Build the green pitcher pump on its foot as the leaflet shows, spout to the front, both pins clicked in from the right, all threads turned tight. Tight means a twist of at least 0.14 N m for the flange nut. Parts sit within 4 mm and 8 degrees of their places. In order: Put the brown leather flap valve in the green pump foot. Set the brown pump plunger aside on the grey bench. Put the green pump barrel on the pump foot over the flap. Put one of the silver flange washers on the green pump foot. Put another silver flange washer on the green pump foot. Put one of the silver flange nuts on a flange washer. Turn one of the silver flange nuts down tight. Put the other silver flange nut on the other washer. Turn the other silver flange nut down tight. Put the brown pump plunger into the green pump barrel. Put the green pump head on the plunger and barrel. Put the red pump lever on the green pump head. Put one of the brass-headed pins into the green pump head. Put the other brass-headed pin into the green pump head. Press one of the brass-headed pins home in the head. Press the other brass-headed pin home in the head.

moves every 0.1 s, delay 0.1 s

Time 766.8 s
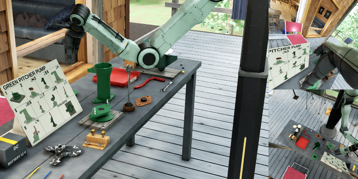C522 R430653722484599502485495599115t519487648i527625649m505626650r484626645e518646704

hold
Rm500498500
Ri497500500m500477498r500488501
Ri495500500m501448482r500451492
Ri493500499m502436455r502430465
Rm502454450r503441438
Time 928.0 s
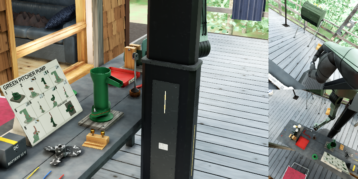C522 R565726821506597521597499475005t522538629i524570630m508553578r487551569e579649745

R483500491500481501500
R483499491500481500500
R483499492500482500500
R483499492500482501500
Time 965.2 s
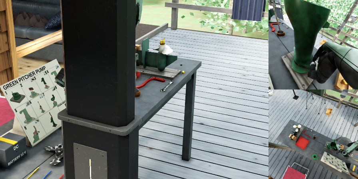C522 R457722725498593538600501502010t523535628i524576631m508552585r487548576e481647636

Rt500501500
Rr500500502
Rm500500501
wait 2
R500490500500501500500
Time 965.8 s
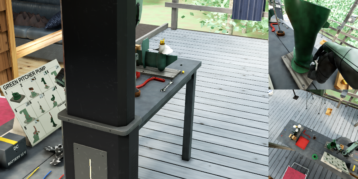C522 R457722725498593538600501502011t522535628i523578631m508552589r487548580e481647636

R499482501499502500500t500498501i500502500
R494485503496507501500t500494501i500505500
R490492506494513501500t500491502i499508500
R489496507493514500500t500490501i499510500
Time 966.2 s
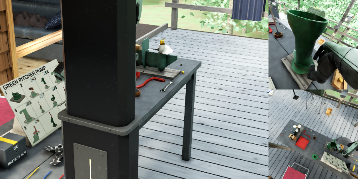C522 R456717726500594535600502494016t522531629i523581631m508552589r487548580e480646638

R490498506493513500500t497490505i498511505
R493499504494510500500t495489511i497509510
R495498502495507501500t497489515i497511516
R498498501497504501500t500493512i499504511
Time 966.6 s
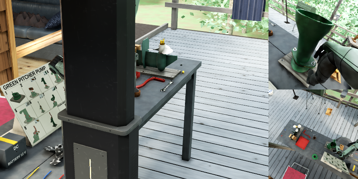C522 R452716728506597525597500476037t519518638i520595639m508552589r487548580e470640650

Ri500503506
Rt501499502i500501502
hold
R500501500t500500499
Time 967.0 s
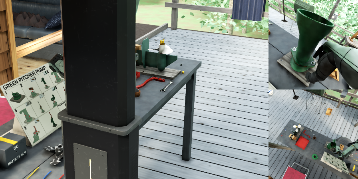C522 R452716728506597523597500474045t520512647i519601649m508552589r487548580e469639653

R500505500t500499500
R500509500
R500509500
R499508500500500499500
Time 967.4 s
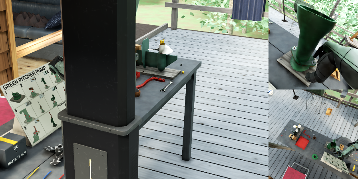C522 R452718728506597523597500474046t520511647i519601649m508552589r487548580e468638654

hold
R500501500
hold
hold
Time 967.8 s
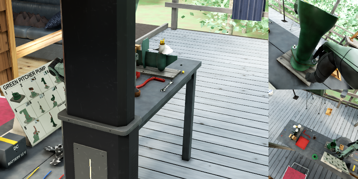C522 R452720728507597523597499474046t520511647i519601649m508552589r487548580e467637655

R494500506500500501500
R489499510
R489500505
R492500498
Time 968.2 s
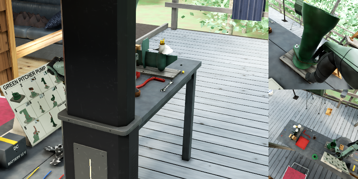C522 R449720730506597523597500474046t520511647i519602649m508552589r487548580e465635658

R496500493
R499500491i499496499
R498500490
R495500491i498494499
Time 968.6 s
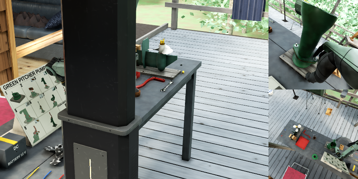C522 R448720729506597523597500475048t520511647i521605648m508552589r487548580e464635657

R492500494t499500500i498491500
R490499497i499489500
R488499501501501501500t500500501i500488500
R488499503t501500500i502487500
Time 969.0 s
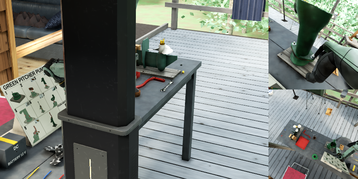C522 R446720725506597523597500474048t519511647i517605648m508552589r487548580e464636655

R491499498
R497500490
R511501488i501504501
R523499494t498500500i500506501
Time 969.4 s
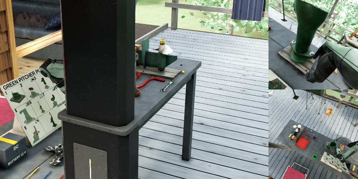C522 R443720723506597524596501474042t520511647i519594648m508552589r487548580e463636654

R524500508t499500500i500506501
R515501521i500503500
R501500522t501500500
R491500515
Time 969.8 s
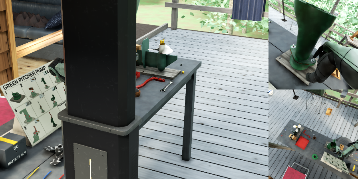C522 R451720729505597524596501474046t519511647i519601648m508552589r487548580e467637656

R489500505
R492500496
R497500492
R499500491i498496500
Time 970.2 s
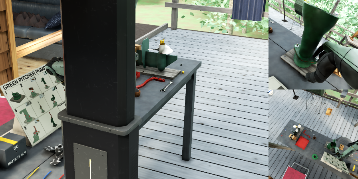C522 R448720730506597524597501474047t520511647i522604649m508552589r487548580e464635658

R498500490
R495500490i497494499
R492499493t499500500i497492499
R490499497i498489500
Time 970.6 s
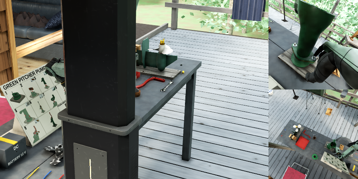C522 R447720727506597524597500474049t520511647i519608648m508552589r487548580e465636655

R488500501t499500500i500488500
R488500503t499500500i501488500
R491499497i501488500
R496499490500499500500i501493500
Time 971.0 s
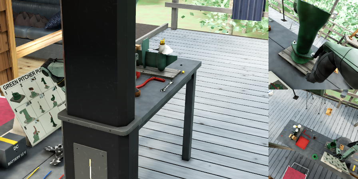C522 R442720725506597524596501473043t518511647i519595648m508552589r487548580e462635656

R511500488i501503500
R524500494i501506500
R524500509t501500500i500506500
R515500521t502500500
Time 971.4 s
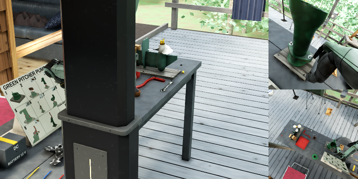C522 R449720723506597524597500474045t518511647i520598648m508552589r487548580e467639651

R501500522
R491501515t501500500
R489499505
R493499496
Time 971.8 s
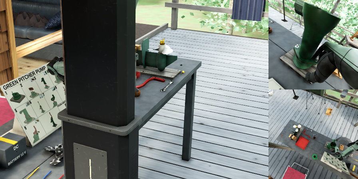C522 R449720731506597523596500474046t520511647i519601648m508552589r487548580e465635658

R497500492i500499501
R499500490
R498500490i498497500
R495500491i498494500
